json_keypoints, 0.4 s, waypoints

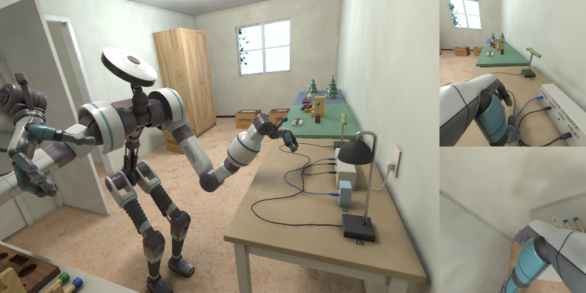R 552 -473 428, 75 46 -48, 28 -87 -42, 119, tips 21 -14 152, 30 130 154, 6 130 155. L 735 468 134, 55 17 -82, 30 -96 1, 13, tips 24 -35 133, 26 -82 136, 8 -54 93. Base. Camera 1152 -624 609, -61 71 -35, 78 62 -11
{"right": {"points": [462.1, -528.4, 485.4, 532.6, -412.3, 457.2, 570.9, -532.8, 399.4], "thumb": [21.3, -13.6, 151.9], "index": [29.9, 129.6, 153.6], "middle": [5.7, 130.2, 154.5]}, "left": {"points": [669.0, 448.1, 231.7, 740.0, 452.4, 133.7, 730.3, 483.6, 133.5], "thumb": [24.1, -35.1, 133.1], "index": [25.6, -82.3, 135.5], "middle": [8.2, -54.0, 92.6]}, "base": [0.0, 0.0, 0.000]}

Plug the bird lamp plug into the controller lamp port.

{"right": {"points": [462.4, -528.0, 486.1, 533.0, -412.1, 457.4, 570.9, -532.8, 399.8]}, "left": {"points": [653.4, 438.8, 232.9, 728.9, 443.8, 138.3, 719.6, 475.4, 138.2], "thumb": [23.8, -34.9, 133.5], "index": [25.6, -83.0, 134.7], "middle": [8.2, -54.1, 92.8]}, "base": [0.0, -0.1, 0.000]}
